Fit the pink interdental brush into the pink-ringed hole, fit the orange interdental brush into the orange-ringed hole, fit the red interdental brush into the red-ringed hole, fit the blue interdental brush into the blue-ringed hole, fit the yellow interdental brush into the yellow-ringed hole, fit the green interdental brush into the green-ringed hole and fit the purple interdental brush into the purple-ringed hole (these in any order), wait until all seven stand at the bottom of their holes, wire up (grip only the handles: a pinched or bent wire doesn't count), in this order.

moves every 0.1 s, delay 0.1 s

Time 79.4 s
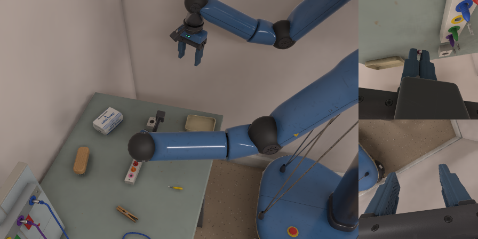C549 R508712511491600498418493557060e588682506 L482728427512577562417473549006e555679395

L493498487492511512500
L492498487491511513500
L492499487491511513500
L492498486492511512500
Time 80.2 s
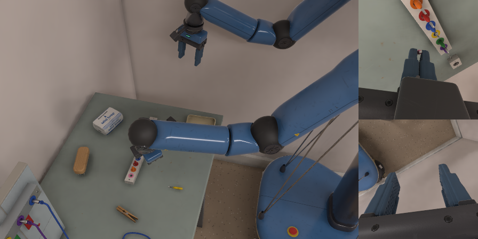C549 R508712511491600498418493557060e588682506 L475727416497592539453464581006e556680395

L492499486492511512500
L492499487492511512500
L492498487491511513500
L492499488491511513500
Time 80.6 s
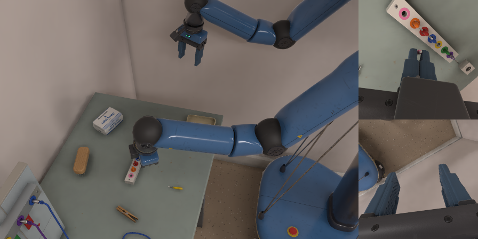C549 R508712511491600498418493557060e588682506 L471726409484594529475467591006e559682395

L492500489492511513500
L493500490492511513500
L494500490492511512500
L493501492492511512500
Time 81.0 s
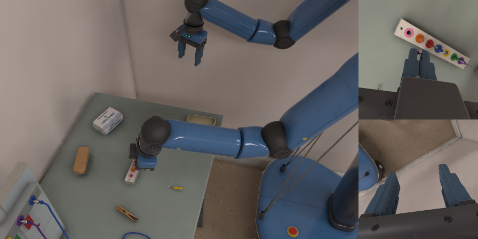C549 R508712511491600498418493557060e588682506 L468726404470593521497477597006e564685395

L493503493492510513500
L493504495492511513500
L493507498492511513500
L493508500493510512500
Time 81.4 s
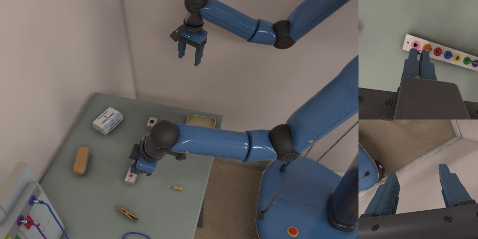C549 R508712511491600498418493557060e588682506 L465727401456588516517490598006e569689395

L496505500495506507500
hold
hold
hold
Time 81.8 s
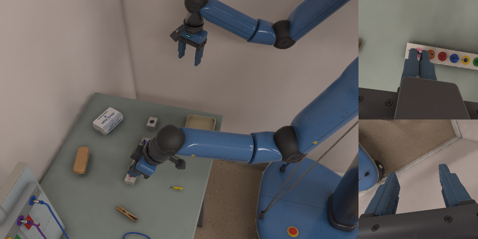C549 R508712511491600498418493557060e588682506 L463729401448584514527500596006e572690396

L500503500
L500506500
L500507501
L500507500
